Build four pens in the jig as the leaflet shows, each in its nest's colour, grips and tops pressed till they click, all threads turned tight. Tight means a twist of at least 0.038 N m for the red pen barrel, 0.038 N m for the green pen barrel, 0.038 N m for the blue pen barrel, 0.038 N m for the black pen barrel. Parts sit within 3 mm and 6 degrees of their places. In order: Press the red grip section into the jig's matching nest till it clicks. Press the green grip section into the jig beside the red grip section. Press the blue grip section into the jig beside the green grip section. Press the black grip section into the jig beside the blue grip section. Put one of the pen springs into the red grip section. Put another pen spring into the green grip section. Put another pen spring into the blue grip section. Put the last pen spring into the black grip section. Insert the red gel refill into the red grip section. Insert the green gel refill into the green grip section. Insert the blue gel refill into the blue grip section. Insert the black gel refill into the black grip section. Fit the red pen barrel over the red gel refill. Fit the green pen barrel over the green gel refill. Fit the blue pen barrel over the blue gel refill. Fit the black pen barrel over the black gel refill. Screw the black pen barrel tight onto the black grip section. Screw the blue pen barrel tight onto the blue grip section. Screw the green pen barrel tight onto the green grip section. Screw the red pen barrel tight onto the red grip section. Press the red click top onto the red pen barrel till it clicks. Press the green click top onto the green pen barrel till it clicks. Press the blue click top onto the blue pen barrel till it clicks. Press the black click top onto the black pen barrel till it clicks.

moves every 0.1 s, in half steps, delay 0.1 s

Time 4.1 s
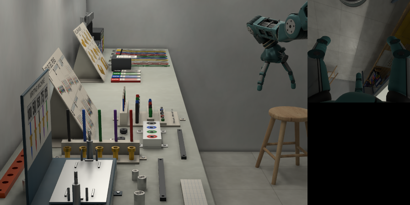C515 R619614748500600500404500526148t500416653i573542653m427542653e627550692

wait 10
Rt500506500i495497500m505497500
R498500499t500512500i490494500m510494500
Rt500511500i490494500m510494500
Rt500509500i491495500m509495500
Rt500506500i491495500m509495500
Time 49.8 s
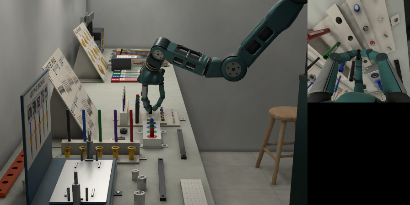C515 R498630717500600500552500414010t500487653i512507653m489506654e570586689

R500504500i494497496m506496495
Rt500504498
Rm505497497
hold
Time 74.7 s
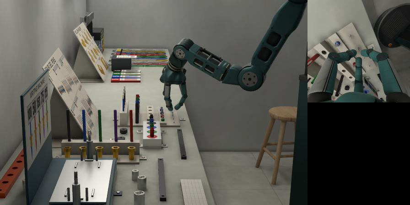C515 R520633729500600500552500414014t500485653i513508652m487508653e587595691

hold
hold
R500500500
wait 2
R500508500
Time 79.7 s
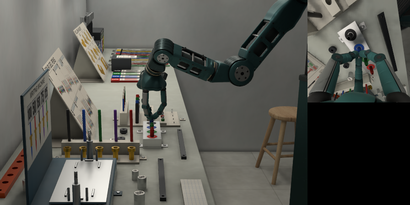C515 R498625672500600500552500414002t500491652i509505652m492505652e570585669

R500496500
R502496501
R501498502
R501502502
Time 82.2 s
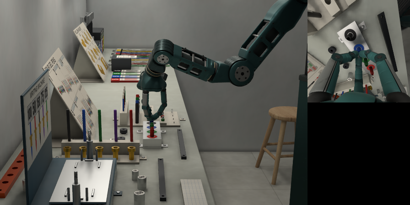C515 R498626672500600500552500414002t500491652i509505652m492505652e570585669

R498496499
hold
R499498502
R499502502
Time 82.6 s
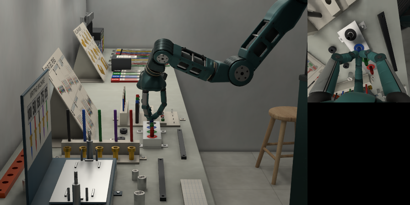C515 R498625672500600500552500414003t500491652i509505652m492505652e570585669

R499504502
R500504500
R500506500
hold
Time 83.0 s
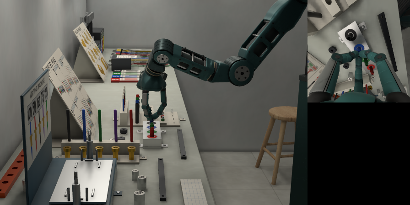C515 R498625672500600500552500414002t500491652i508505652m492505652e570585669

hold
hold
R500500500i497499499m504497497
R500496500
hold
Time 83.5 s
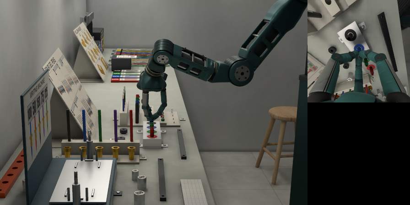C515 R498625672500600500552500414002t500491652i509505652m492505652e570585669

R502498499
R502500499
R502504499
hold
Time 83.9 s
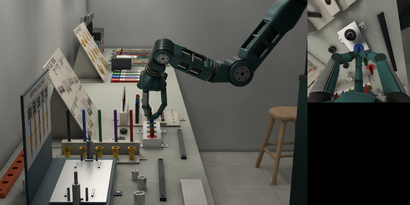C515 R499625672500600500552500414002t500491652i509505652m492504651e570586669

R500506500
hold
hold
hold
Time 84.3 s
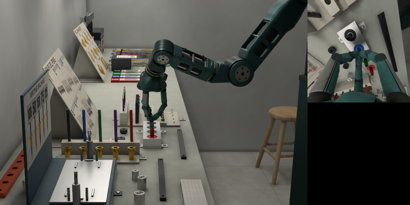C515 R499626672500600500552500414002t500491652i509505652m492504651e570586669

R501500498
R500496500
R499496502
R499498504
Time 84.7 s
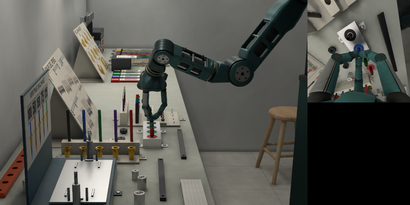C515 R499625672500600500552500414002t500491652i509505652m492504651e570586669

R499502504
R498504501
Ri496498498m503498499
R500504500
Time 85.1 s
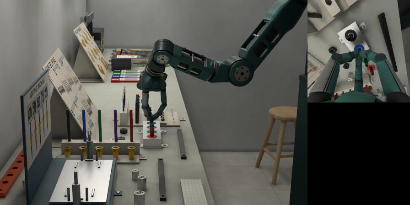C515 R498625672500600500552500414002t500491652i509505652m492504651e570585669

hold
hold
hold
hold
R500500500
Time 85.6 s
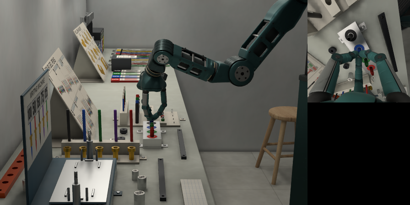C515 R498626672500600500552500414002t500491652i509505652m492505652e570586669

R500496500
R501496498
R502498494
R502502494
R501504498
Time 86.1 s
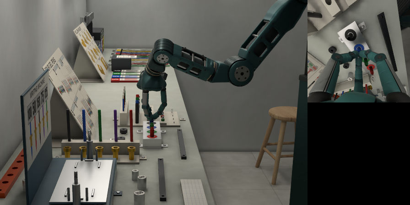C515 R498625671500600500552500414002t500491652i509505652m492505652e570585668

R500506500
hold
hold
hold
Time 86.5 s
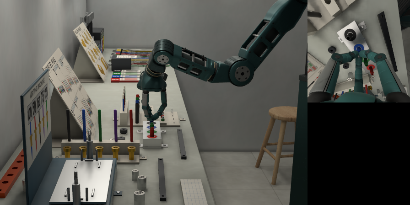C515 R498626671500600500552500414002t500491652i509505652m492504652e570585668

R501500498
R501496498
R498496499
R498498501
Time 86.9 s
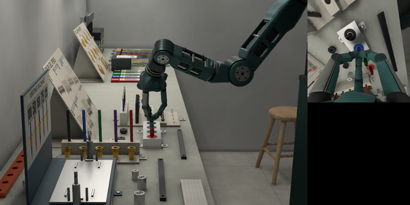C515 R498625671500600500552500414002t500491652i509505652m492505652e570585668

R498502501
R498504501
hold
R498504499
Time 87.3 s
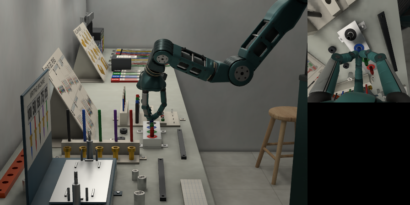C515 R498625672500600500552500414002t500491652i509505652m492504652e570585669

R498504499
hold
hold
R500500500
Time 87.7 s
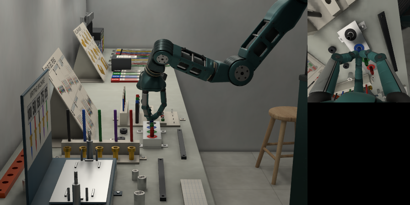C515 R498625671500600500552500414002t500491652i509505652m492504652e570585669

R500496500
R502498501
R504498501
R506502502
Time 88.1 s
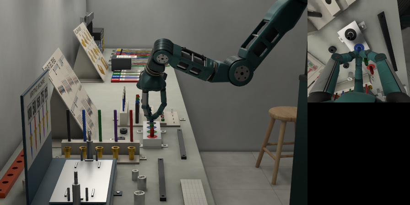C515 R498625672500600500552500414002t500491652i509505652m492504652e570586669

hold
R501504502
R500506500
hold
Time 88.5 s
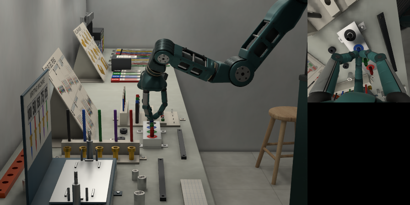C515 R499625672500600500552500414002t500491652i509505652m492504652e570586669

hold
hold
hold
R502500501
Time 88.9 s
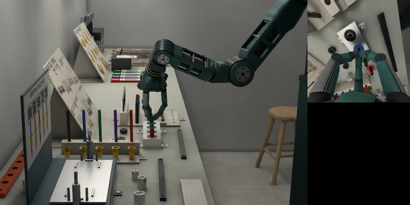C515 R499626672500600500552500414002t500491652i509505652m492505652e570586669

R502496501
hold
R499498502
R499502504
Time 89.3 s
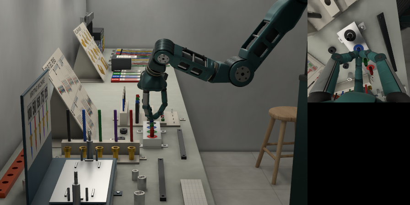C515 R499625672500600500552500414002t500491652i509505652m492505652e570586669

hold
R500504500
R500504500
hold
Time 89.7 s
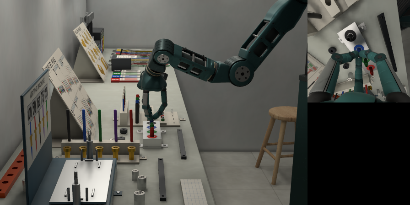C515 R499625672500600500552500414002t500491652i509505652m492505652e570586669

Rm504497498
hold
hold
R501500502
R500496500
